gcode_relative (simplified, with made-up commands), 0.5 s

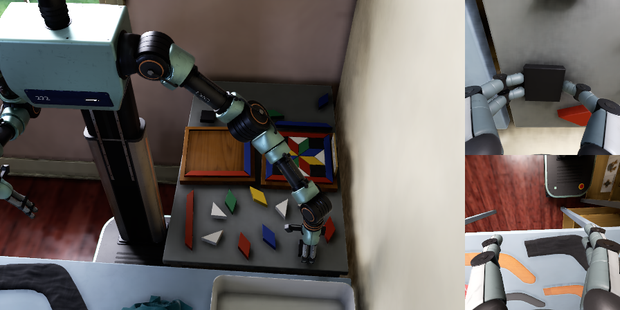R 262 -243 170, 0 0 -100, 0 100 0, 126, tips 0 -75 146, 12 74 147, -12 74 147. L 248 692 12, 0 0 -100, -100 7 0, 54, tips 0 37 136, 12 -34 134, -12 -34 134. Base. Camera 1062 515 1402, -65 -5 -75, -7 100 -1

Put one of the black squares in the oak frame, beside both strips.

T2 G91 G1 X-0.1 Y-1.6 Z26.2 A0.0 B0.1 C-0.5 S36.8
T2 M100 (thumb) 0.0 -4.7 -4.0
T2 M100 (index) 0.0 4.0 -3.5
T2 M100 (middle) 0.0 2.8 -3.1
